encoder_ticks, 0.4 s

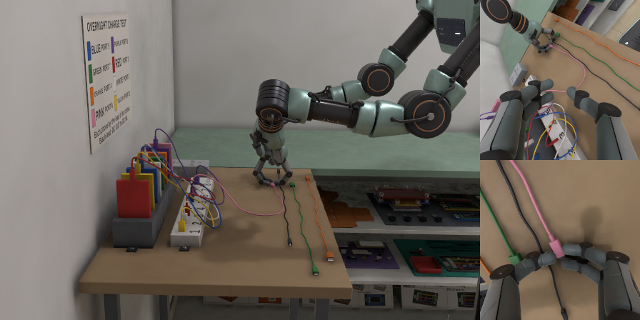R joints 31 -3 45 -3 -76 11, 563 -202 860, 0 0 -100, 99 -15 0, 7, tips 0 -14 130, 12 12 131, -12 8 130. L joints 28 5 72 51 -95 -49, 575 113 1046, 5 -71 -70, -58 55 -60, 20, tips 0 19 145, 12 -18 146, -12 -18 147. Torso joints 909. Base. Camera 555 1409 1398, 7 -96 -27, -100 -7 1
2403,2009,2559,2016,1183,2176,7,0,-14,130,12,12,131,-12,8,130,2363,2109,2863,2625,969,1491,20,0,19,145,12,-18,146,-12,-18,147,909,0,0,2048

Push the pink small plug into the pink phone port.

2403,2009,2557,2016,1185,2176,5,0,-16,129,12,12,131,-12,0,131,2363,2109,2864,2625,968,1492,20,0,19,146,12,-18,147,-12,-18,147,908,0,0,2048
